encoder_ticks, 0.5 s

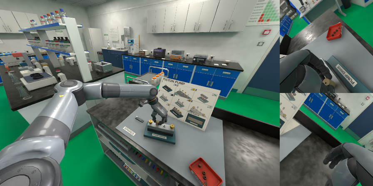R joints 36 126 -45 112 -76 41 -154, 488 -415 223, 0 1 -100, 97 -22 0, 56, tips 17 11 124, 27 83 125, 6 83 124, -16 83 121. L joints 81 63 -79 101 118 -57 -47, 554 97 118, 1 8 -100, 5 100 8, 13, tips 18 -30 123, 25 -58 124, 6 -60 124, -14 -43 56. Torso joints 605. Base. Camera 131 37 583, 78 34 -52, 40 -92 0
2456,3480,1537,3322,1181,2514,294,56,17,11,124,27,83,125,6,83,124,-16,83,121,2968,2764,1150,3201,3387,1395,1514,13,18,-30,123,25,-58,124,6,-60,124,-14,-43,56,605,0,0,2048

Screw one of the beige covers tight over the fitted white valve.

2454,3477,1539,3322,1177,2514,297,56,17,11,124,27,82,125,6,83,124,-15,84,121,2995,2548,1183,2928,3451,958,818,0,17,-48,118,24,-52,122,6,-54,121,-13,-43,56,606,0,0,2048
